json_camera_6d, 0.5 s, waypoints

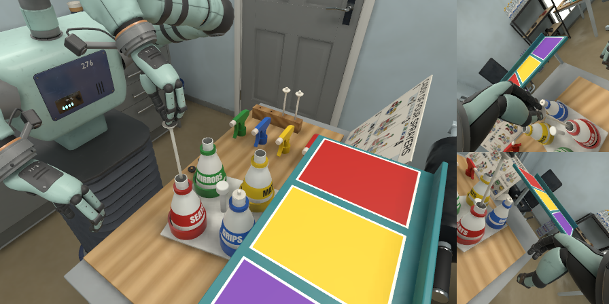R -229 103 426, 2 76 65, 94 21 -27, 38, tips 13 14 105, 20 64 105, 5 65 106. L -105 -62 473, 2 75 66, -82 -36 44, 1, tips 12 -32 105, 20 -46 106, 6 -45 105. Base. Camera 607, -2 -76 -66
{"right": {"position": [-0.229, 0.103, 0.426], "rotation": [0.339, -0.620, 0.707, 0.941, 0.210, -0.267], "gripper": 0.038, "thumb": [0.013, 0.014, 0.105], "index": [0.020, 0.064, 0.105], "middle": [0.005, 0.065, 0.106]}, "left": {"position": [-0.105, -0.062, 0.473], "rotation": [-0.569, 0.548, -0.613, -0.822, -0.363, 0.439], "gripper": 0.001, "thumb": [0.012, -0.032, 0.105], "index": [0.020, -0.046, 0.106], "middle": [0.006, -0.045, 0.105]}, "base": [0.000, 0.000, 0.000]}

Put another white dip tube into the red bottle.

{"right": {"position": [-0.228, 0.103, 0.426], "rotation": [0.339, -0.619, 0.708, 0.941, 0.211, -0.266], "gripper": 0.038, "thumb": [0.013, 0.014, 0.105], "index": [0.020, 0.064, 0.105], "middle": [0.005, 0.065, 0.105]}, "left": {"position": [-0.102, 0.007, 0.537], "rotation": [-0.569, 0.548, -0.613, -0.822, -0.364, 0.439], "gripper": 0.000, "thumb": [0.013, -0.036, 0.103], "index": [0.019, -0.044, 0.105], "middle": [0.006, -0.043, 0.104]}, "base": [0.000, 0.000, 0.000]}
